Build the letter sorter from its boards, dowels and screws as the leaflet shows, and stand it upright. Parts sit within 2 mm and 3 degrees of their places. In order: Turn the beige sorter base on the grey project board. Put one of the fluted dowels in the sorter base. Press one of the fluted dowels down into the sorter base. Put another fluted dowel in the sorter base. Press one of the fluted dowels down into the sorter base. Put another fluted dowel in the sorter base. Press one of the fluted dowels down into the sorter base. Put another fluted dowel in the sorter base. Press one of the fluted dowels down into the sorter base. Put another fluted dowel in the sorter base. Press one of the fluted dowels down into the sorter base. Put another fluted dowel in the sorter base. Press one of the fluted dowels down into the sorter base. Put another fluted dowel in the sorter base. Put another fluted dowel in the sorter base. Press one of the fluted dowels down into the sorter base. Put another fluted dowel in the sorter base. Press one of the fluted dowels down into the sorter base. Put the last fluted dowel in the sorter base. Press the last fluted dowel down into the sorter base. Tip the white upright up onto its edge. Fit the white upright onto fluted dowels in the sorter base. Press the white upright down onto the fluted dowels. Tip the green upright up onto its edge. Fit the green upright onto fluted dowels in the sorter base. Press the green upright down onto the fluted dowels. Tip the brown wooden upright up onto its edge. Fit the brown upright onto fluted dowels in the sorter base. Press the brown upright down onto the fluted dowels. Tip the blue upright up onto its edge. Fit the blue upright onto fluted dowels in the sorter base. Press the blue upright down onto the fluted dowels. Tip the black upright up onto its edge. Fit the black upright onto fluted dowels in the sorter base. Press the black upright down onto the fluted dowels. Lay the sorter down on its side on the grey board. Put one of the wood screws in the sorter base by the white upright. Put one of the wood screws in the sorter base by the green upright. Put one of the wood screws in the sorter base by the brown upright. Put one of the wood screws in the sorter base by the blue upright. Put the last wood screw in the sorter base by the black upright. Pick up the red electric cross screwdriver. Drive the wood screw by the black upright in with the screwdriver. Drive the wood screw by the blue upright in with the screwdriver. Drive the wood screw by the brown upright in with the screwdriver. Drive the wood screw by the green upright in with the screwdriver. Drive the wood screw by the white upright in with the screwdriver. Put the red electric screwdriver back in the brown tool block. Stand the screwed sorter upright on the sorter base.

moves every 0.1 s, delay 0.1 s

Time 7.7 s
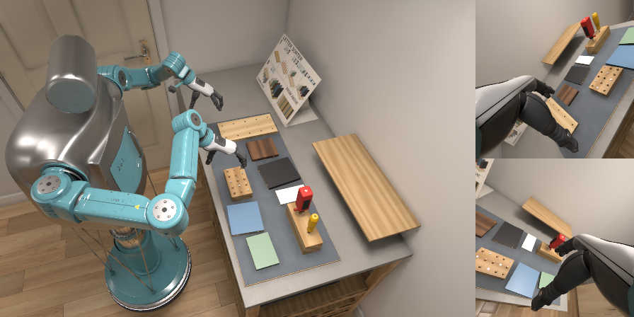C551 R485718423500600500600500496096t515488623i521606624m504606625e452682352 L463729505500600500400500504096t515512623i521394624m504394625e398725547

hold
R500503500 L501503500e498496505
R500510500e501498498 L501509501e493483519
R501518500e503501497 L502519501500500501500e493487521
R501524500e503507498 L502527500500500502500e497505511
R501527500e504512498 L503531499e499520501
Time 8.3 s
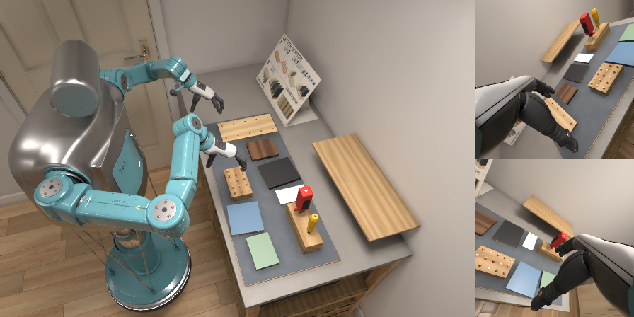C551 R485723424500600500600500496096t515488623i521606624m504606625e453682352 L463735505499600500400499504096t515512623i521394624m504394625e396721553

R501524500e504514499 L503529500500500501500e500523499
R500521500e504515499 L502526500500500502500e502522500
R499519500e504514499 L502524500e503521500
R500519499e504513499 L503524500500500501500e503521500
R500517500e504512499 L502521500500500501500e504520501
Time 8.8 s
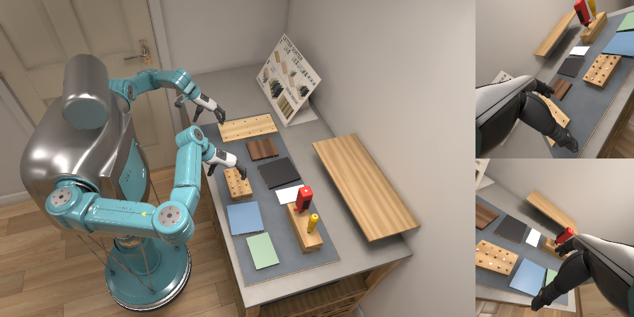C551 R485736424500600500600500496096t515488623i521606624m504606625e455690351 L464750505496600500400496504096t515512623i521394624m504394625e396732553

R499509500e503507500 L501513500500500501500e506515501
Re501499500
hold
L500500500
hold
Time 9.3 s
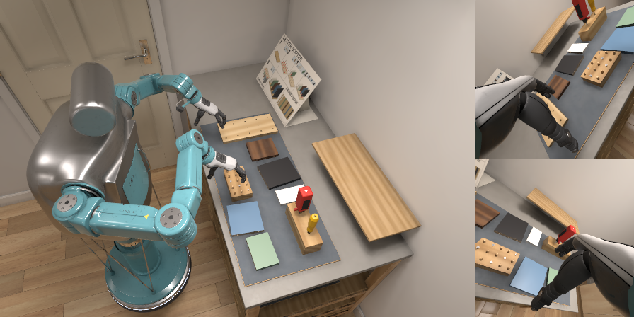C551 R485739423500600500600500496096t515488623i521606624m504606625e456692351 L465754505495600500400495504096t515512623i521394624m504394625e398738553

hold
hold
Lt500503499i500496498m500498499
Lt500511495i500488494m500492496
Lt500518490i500480487m500487492
Lt504520486i500480486m500481487
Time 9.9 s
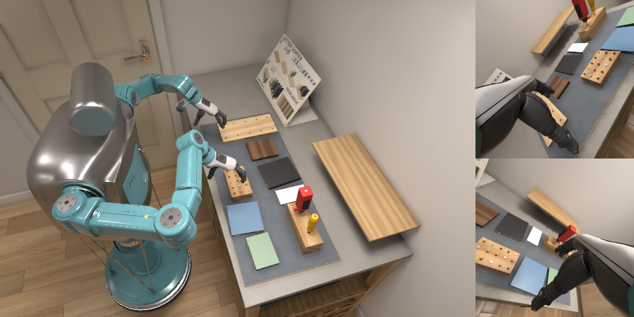C551 R485739423500600500600500496096t515488623i521606624m504606625e456692351 L465755505495600500400495504096t515516622i521392623m504391624e398738553

Lt500513489i500487489m500487490
Lt499507493i500493493m500491492
Lm500495495
Lt498501498
Lt500498502i500502502m500501502
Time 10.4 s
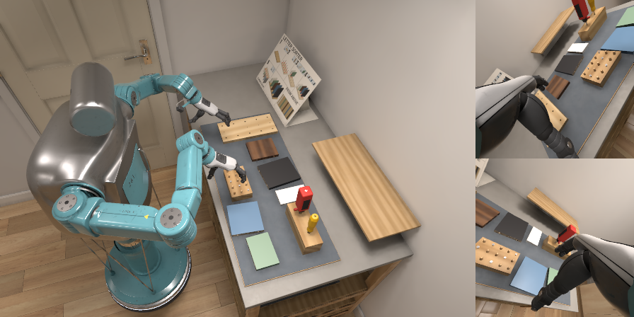C551 R485739423500600500600500496096t515488623i521606624m504606625e456692351 L465755505495600500400495504096t516536607i521371608m504371609e398738553

L502502503500503500500t500495504i500506504m500503502
L506505506500506500500t500499501i500502502m500502502
L510509510500510500500t500499500
L513513513499514500500i500499499
L515515517499517499500
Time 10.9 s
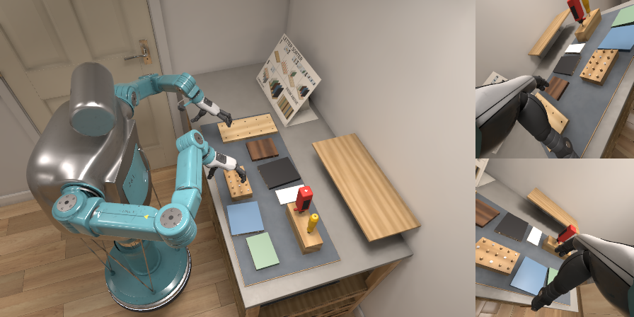C551 R485739423500600500600500496096t515488623i521606624m504606625e456692351 L467757507495600500401495512096t515534609i521373610m504372611e396739553

L516515518500518499500
L517515518500518499500
L518516518500518499500
L517516518500518499500
L517515518500518499500
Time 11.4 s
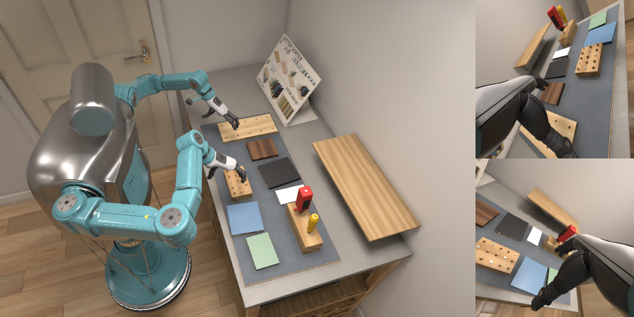C551 R485739423500600500600500496096t515488623i521606624m504606625e456692351 L476765516496600501410496543096t515533609i521373610m504372611e394739553

L517515518499518499500
L517516518499519499500
L517516518500519499500
L517516518500518499500
L517516518500518499500
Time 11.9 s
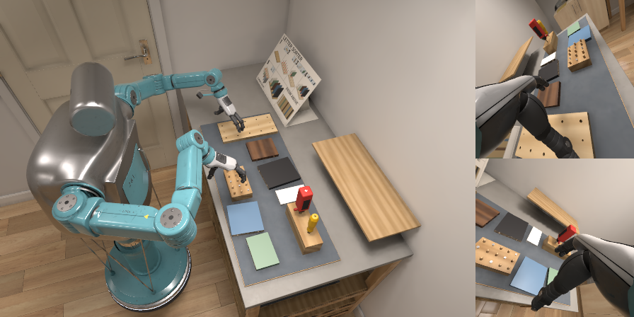C551 R485739423500600500600500496096t515488623i521606624m504606625e456692351 L485773526497600500430498571096t515533609i521373610m504372611e403738552

L517516518500518499500
L518515519501518499500
L517515518501518499500
L516516517500517499500
L514516515500515499500
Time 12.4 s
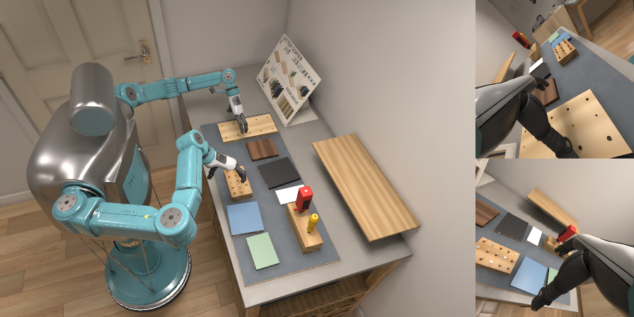C551 R485739423500600500600500496096t515488623i521606624m504606625e456692351 L494781535499600500457499590096t515533609i521373609m504372611e419739546

L510516511501511499500
L506516507501507500500
L503513504501504500500
L501508501
L500504500
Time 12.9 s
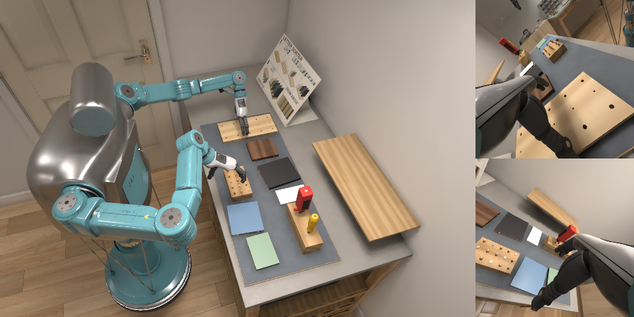C551 R485739423500600500600500496096t515488623i521606624m504606625e456692351 L499789540500600500474500597096t515533609i521373609m504372611e432735538

hold
hold
hold
L500503501
L500507501
L501512500
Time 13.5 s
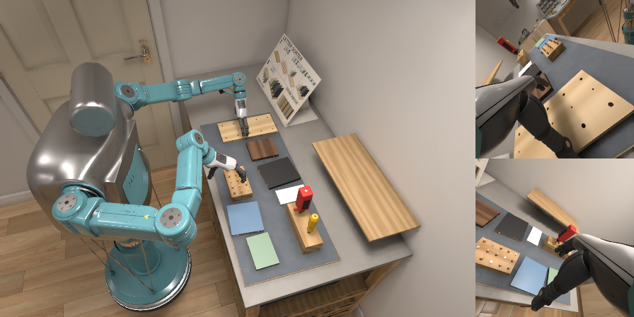C551 R485739423500600500600500496096t515488623i521606624m504606625e456692351 L499791540500600500474500597096t515533609i521373609m504372611e432736538

L501515500
L500515500
L500513500
L500509500500499500500
L500506500
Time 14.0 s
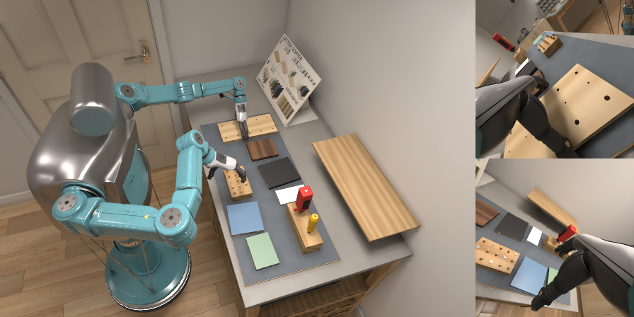C551 R485739423500600500600500496096t515488623i521606624m504606625e456692351 L499798541500600500474500597096t515533609i521373609m504372611e435736535

L500503500
hold
hold
Lt500499502i500502502m500503503
Lt500493506i500507506m500509507
Lt500489508i500511509m500513509
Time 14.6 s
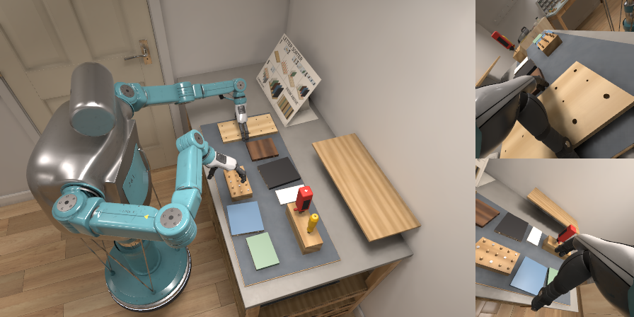C551 R485739423500600500600500496096t515488623i521606624m504606625e456692351 L499799540500600500474500596096t515533609i521374610m504373612e435736535

Lt500490507i500512509m500512508
Lt500496504i500502501m500501500
Lt500499500i500505501m500502499
Lt500491503i499510503m500505500
Lt501483506i499515505m500509502
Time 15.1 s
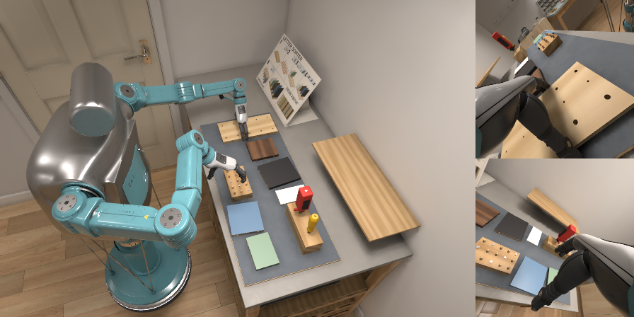C551 R485739423500600500600500496096t515488623i521606624m504606625e456692351 L499799540500600500474500596096t515526616i521381616m504381618e435736535

hold
Lt501480508i500517507m500511504
hold
hold
Lt500479507
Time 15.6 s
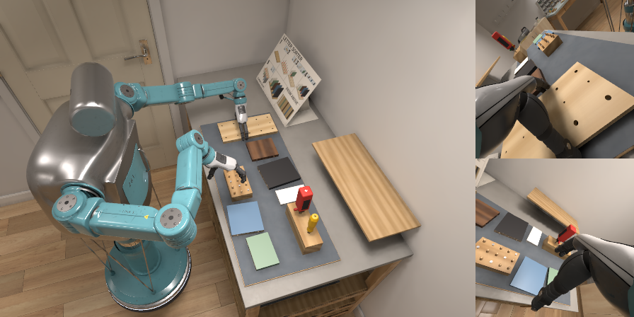C551 R485739423500600500600500496096t515488623i521606624m504606625e456692351 L499799540500600500474500596096t515525616i521384618m504384619e435736535

L499502501500500500500
hold
hold
hold
L497502500500498500500
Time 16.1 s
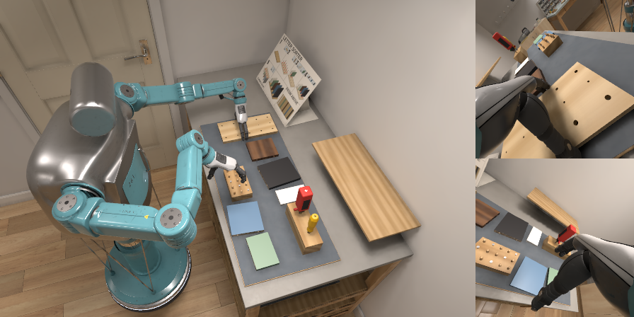C551 R485739423500600500600500496096t515488623i521606624m504606625e456692351 L499799540500600500474501596096t515524617i521383618m504384620e435736535

L494502498501495501500
L490503495501491501500
L487503492500488500500t504480507
L484503490500485500500
L483503488500482501500t507480507i499517506
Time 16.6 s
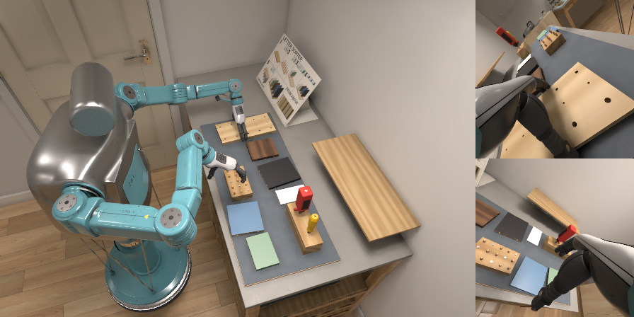C551 R485739423500600500600500496096t515488623i521606624m504606625e456692351 L496799539500600500463500593096t511524616i522383618m504383620e425742540

L482503487500481501500
L483504487500481500500t509480507i498516506
L485504486500481500500
L486504486499481501500
L487504486499481501500
